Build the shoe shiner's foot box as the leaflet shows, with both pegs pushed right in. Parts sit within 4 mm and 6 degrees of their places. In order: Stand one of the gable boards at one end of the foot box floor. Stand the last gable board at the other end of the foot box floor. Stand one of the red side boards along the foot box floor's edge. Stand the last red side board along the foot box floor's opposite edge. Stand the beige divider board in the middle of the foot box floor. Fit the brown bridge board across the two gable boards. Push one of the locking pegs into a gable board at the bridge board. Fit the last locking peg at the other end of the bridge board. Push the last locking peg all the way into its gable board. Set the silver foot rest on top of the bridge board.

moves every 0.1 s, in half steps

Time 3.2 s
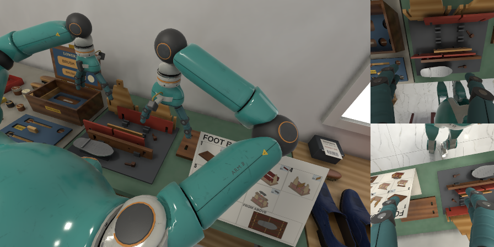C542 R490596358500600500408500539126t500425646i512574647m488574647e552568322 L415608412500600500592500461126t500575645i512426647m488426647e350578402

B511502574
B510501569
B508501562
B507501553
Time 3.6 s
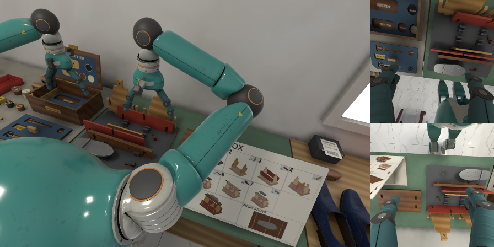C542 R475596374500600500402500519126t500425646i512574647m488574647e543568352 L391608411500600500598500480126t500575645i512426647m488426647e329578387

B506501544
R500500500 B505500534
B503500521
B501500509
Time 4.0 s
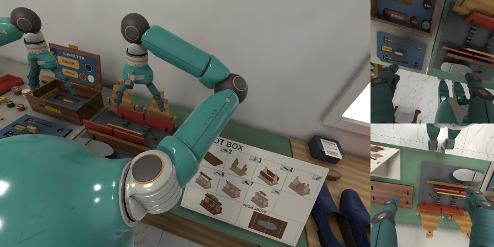C542 R468596379500600500401500511126t500425646i512574647m488574647e536568366 L381608409500600500599500489126t500575645i512426647m488426647e320578378

hold
hold
hold
hold
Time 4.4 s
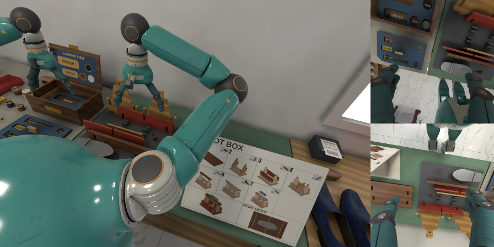C542 R468596379500600500401500511126t500425646i512574647m488574647e536568366 L381608409500600500599500489126t500575645i512426647m488426647e320578378

E494501
E475503
E445506
E412509
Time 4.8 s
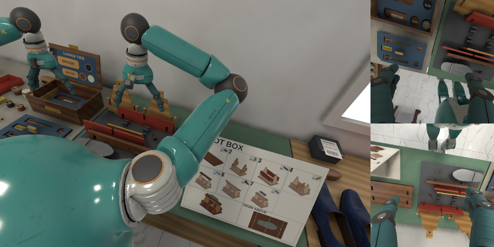C542 R468596379500600500401500511126t500425646i512574647m488574647e536568366 L381608409500600500599500489126t500575645i512426647m488426647e320578378

E383512
E363515
E355516
E358516
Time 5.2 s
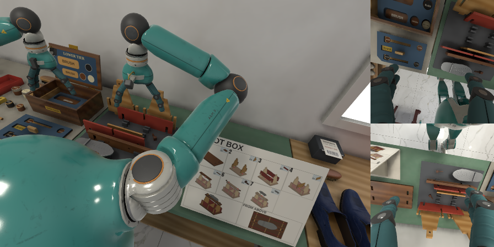C542 R468596379500600500401500511126t500425646i512574647m488574647e536568366 L381608409500600500599500489126t500575645i512426647m488426647e320578378

E373514
E399511
E433507
hold
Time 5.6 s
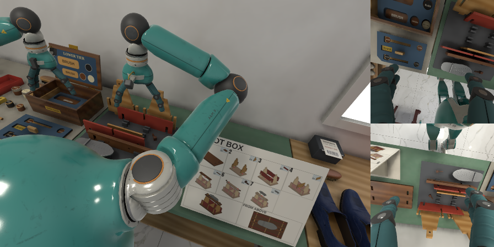C542 R468596379500600500401500511126t500425646i512574647m488574647e536568366 L381608409500600500599500489126t500575645i512426647m488426647e320578378

hold
hold
hold
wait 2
R501500501t500501500i500499500m500499500
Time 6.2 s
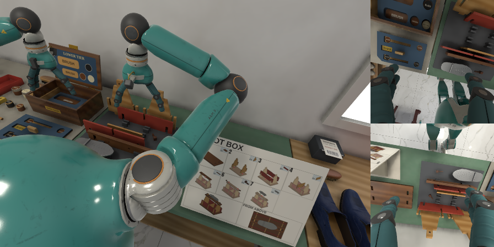C542 R468596379500600500401500511126t500425646i512574647m488574647e536568366 L381608409500600500599500489126t500575645i512426647m488426647e320578378

R502502509499508501500t500509500i500491500m500491500e506490492 L500500500501508499500
R503502519499516501500t500512500i500488500m500488500e511480485 L499500499501516499500e492492491
R507502529498524504500t500511499i500489499m500489499e511476482 L499500499503524497500e491482487
R510502537498532504500t500508499i500490499m500490499e512478481 L497502497504528496500e487478482
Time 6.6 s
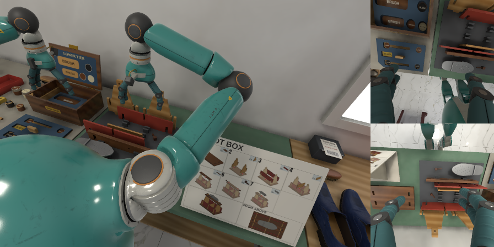C542 R469597384498600499403498525105t500438645i512560647m488560647e538565364 L381608408502600501597499476126t500575645i512426647m488426647e319576376

R511504542497536506500t500506500i500489500m500489500e509476481 L496504498504532496500e483486481
R509502543498536507500t500506500i500488500m500488500e508482485 L496500498503534494500
R509504543500536506500t500506500i500488500m500488500e505494493 L496500498503536494500
R509506543498536504500t500507500i500488500m500488500 L497502500504534496500
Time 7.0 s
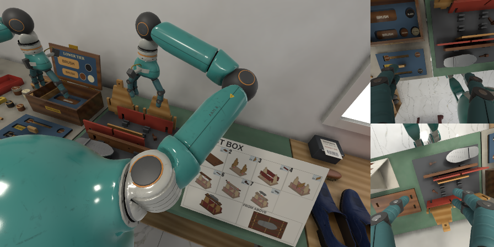C542 R471598393493600498414495550083t500446646i512546646m488546646e539561361 L380609408506600503587496451126t500575645i512426647m488426647e316575373

R511504544497538506500t500508500i500488500m500488500 L499502499506534495500
R511504544498538507500t500509500i500488500m500488500 L497502497505536493500
R511504542500536506500t500509500i500490500m500490500 L496502498503536494500
R511504542498536504500t500509500i500495500m500495500 L496500498504534496500
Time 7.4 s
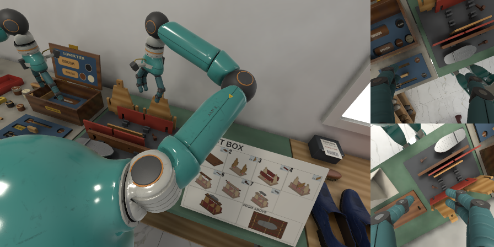C542 R473598402489599499429493570062t500455646i512534647m488534647e539563362 L380609408510599504573495432126t500575645i512426647m488426647e313576371

R509504543497536506500t500509500i500497500m500497500 L497500500504534496500
R509504543497536506500t500507500i500499500m500499500 L497502500504534496500e491500490
R509504543498536504500t500507499i500492499m500492499 L496502498503534494500
R511504542498536504500t500503500i500499500m500499500e494496503 L497502497503534494500
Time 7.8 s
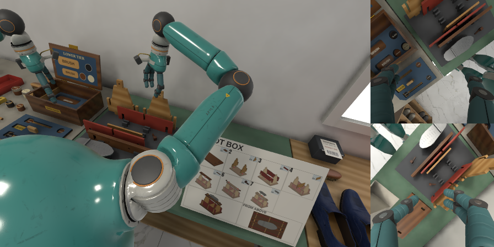C542 R475599412485599500454493589046t500465645i512528646m488528646e538564363 L379609407515599503550495414126t500575645i512426647m488426647e311577369

R511504542498538507500t500506499i500496499m500496499 L497502497504536496500
R509504543498538507500t500503500i500502500m500502500 L497502500504536496500
R512508543497536506500 L497504500503534494500
R509504543498536504500 L497500500505534493500
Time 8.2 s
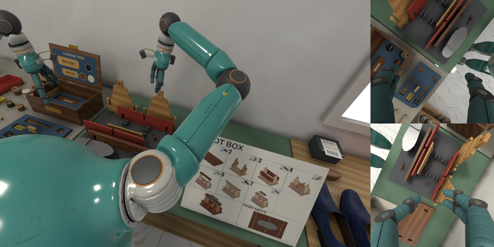C542 R478600422480598503481494598044t500469645i512529646m488529646e536564365 L379610407520598502525496403126t500575645i512426647m488426647e310578367

R509504543498536504500 L496500498504534496500
R509504543498536504500 L496502498504532496500
R511506542500536506500 L499502499504530496500
R511506542500536506500 L497500500504528496500
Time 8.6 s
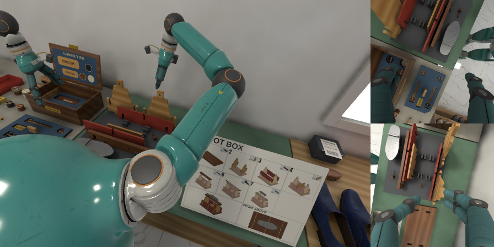C542 R479601430478597506505495600044t500469645i512530646m488530646e534565367 L378610407523597500504499400126t500575645i512426647m488426647e309579366

R508510539498534504500 L499500499503524497500
R507518534498530504500 L499502499500518497500
R506530524498522504500 L500502500500512497500
R504540516500514503500 L500500500501508499500
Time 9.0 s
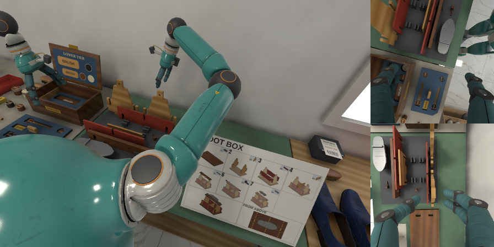C542 R481607438477597510529497596044t500469645i512530646m488530646e532567369 L378610407525597498489500401126t500575645i512426647m488426647e308580366

R501536507
R501526501500502500500
hold
hold
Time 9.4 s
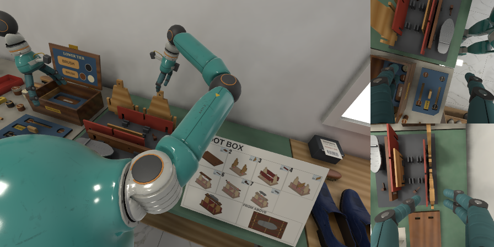C542 R481611438477597510531497595044t500469645i512530646m488530646e533570369 L378610407525597498488501401126t500575645i512426647m488426647e308580366

R500500500
hold
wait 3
R499518499
R496536498500500503500t500503500i500497500m500497500
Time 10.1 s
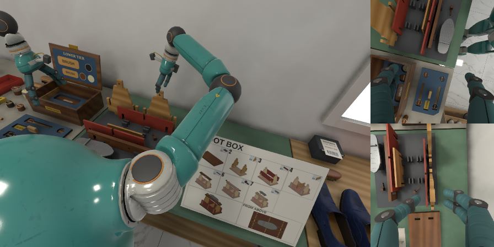C542 R481614438477597510530497595044t500469645i512530646m488530646e533571369 L378610406525597498488501401126t500575645i512426647m488426647e308580366

R497546500t500504500i500496500m500496500
R500546500t500504500i500496500m500496500
R501548499t500504500i500496500m500496500
R501546499t500504500i500496500m500496500
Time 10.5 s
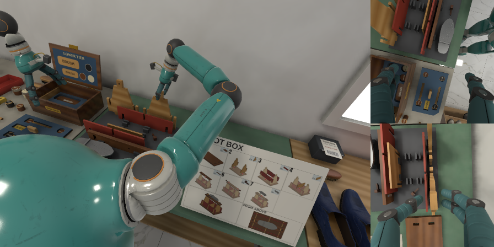C542 R481624438476596510530498595034t500474645i512525646m488525646e535576369 L378610407525597498488501401126t500575645i512426647m488426647e308580366

R500542500t500504500i500496500m500496500
R500536500t500507498i500495499m500495499
R500522500t500502500i500499500m500499500
Rt500507498i500495499m500495499
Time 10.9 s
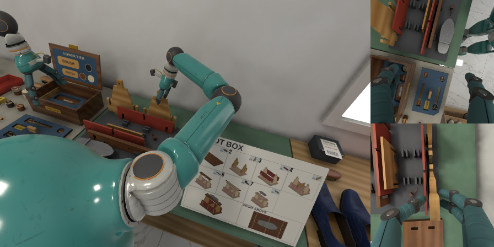C542 R481631438476596510531498595025t500479644i512521646m488521646e536580369 L378610407525597498488501401126t500575645i512426647m488426647e308580366

Rt500498501i500501501m500501501
Rt500505499i500496499m500496499
Rt500500502i500499501m500499501
Rt500502501i500497501m500497501
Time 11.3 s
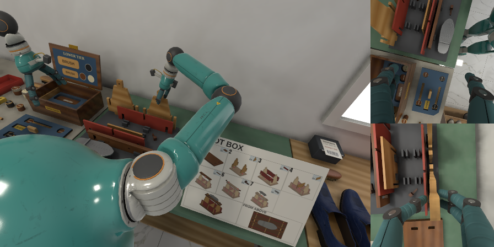C542 R481630438476596510531498595020t500482645i512519646m488519646e536580369 L378610407525597498488501401126t500575645i512426647m488426647e308580366

Rt500502501i500497501m500497501
Rt500504500i500495500m500495500
Rt500504500i500495500m500495500
Rt500504500i500495500m500495500
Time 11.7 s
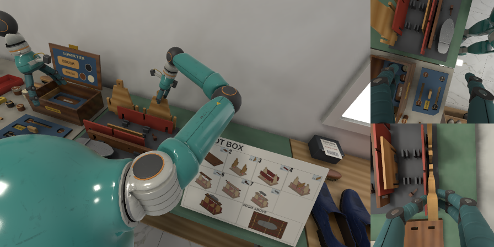C542 R481630438476596510531498595011t500486645i512514647m488514647e536580369 L378610407525597498488501401126t500575645i512426647m488426647e308580366

Rt500504500i500495500m500495500
Rt500501500i500499500m500499500
Rt500512495i500490496m500490496
Rt500523487i500482491m500482491
Rt500529482i500477488m500477488
hold
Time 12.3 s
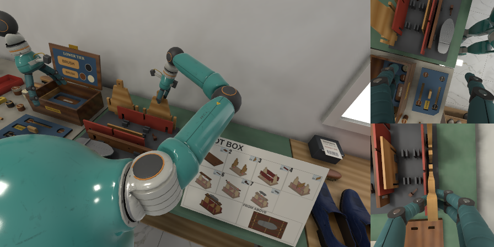C542 R481631438476596510531498595006t500488644i512511646m488511646e536580369 L378610407525597498488501401126t500575645i512426647m488426647e308580366

Rt500528483i500477488m500477488
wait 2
R500478500
R500454500
R500438500e493464498
